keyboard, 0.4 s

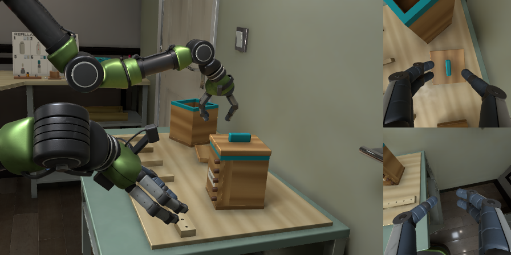R -12 323 634, 75 64 17, 22 0 -98, 36, tips 0 -27 146, 12 26 147, -12 26 147. L 105 338 1309, 1 94 33, 100 1 -7, 53, tips 0 37 146, 12 -33 147, -12 -33 147. Base. Camera 1296, 2 28 96, 100 -6 0

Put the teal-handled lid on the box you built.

R> x1 L> d5 f27 s18 q6 x17 thumb 0 -7 -1 index 0 4 0 middle 0 4 0
